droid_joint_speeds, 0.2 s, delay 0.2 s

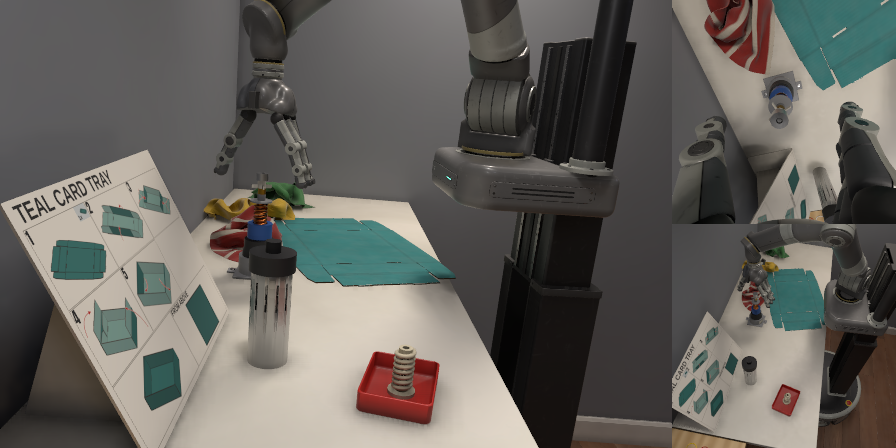R joints -58 35 -69 118 22 65 152, 517 17 218, 0 0 -100, -93 36 0, 152, tips 0 -92 176, 30 85 182, 0 91 178, -30 91 178. Torso joints 878. Camera 456 1182 405, -8 -97 -24, -100 6 8

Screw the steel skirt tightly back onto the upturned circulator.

[-0.02, -0.39, 0.45, -0.06, -0.53, -0.07, -1.30, 0.12, 0.000, 0.029, 0.003, 0.000, -0.019, 0.002, 0.000, -0.030, 0.002, 0.000, -0.030, 0.002, 0.000]
